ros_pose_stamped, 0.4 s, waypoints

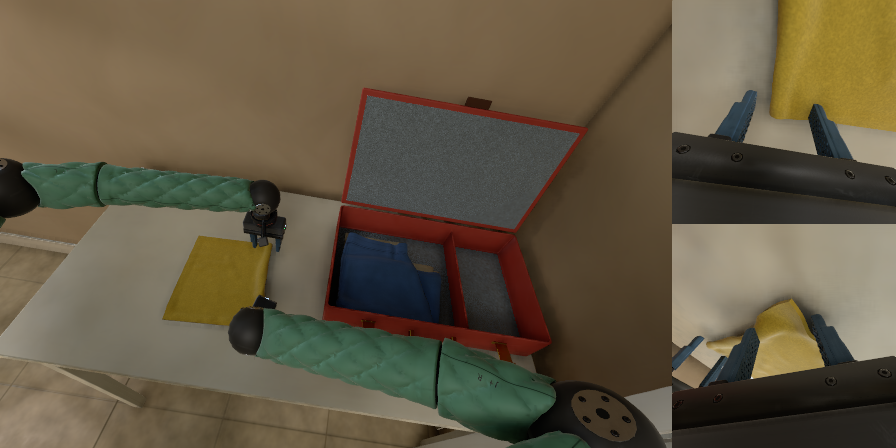R 627 -112 32, 44 22 -87, -90 10 -43, 60. L 842 -29 25, 0 0 -100, -18 98 0, 60. Base. Camera 357 -304 799, 64 10 -76, 30 -95 12
right_pose: {position: {x: 0.6273, y: -0.1116, z: 0.0322}, orientation: {x: -0.669, y: 0.700, z: -0.074, w: 0.241}}
right_gripper: {position: 0.0595}
left_pose: {position: {x: 0.8420, y: -0.0294, z: 0.0254}, orientation: {x: 0.092, y: -0.996, z: -0.002, w: 0.001}}
left_gripper: {position: 0.0595}
base: {forward: 0.0000, left: 0.0000, turn_left: 0.000}

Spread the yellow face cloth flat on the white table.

right_pose: {position: {x: 0.6082, y: -0.1200, z: 0.0725}, orientation: {x: -0.710, y: 0.663, z: -0.073, w: 0.224}}
left_pose: {position: {x: 0.8414, y: -0.0282, z: 0.0730}, orientation: {x: 0.092, y: -0.996, z: -0.002, w: 0.001}}
base: {forward: 0.0000, left: 0.0001, turn_left: 0.000}
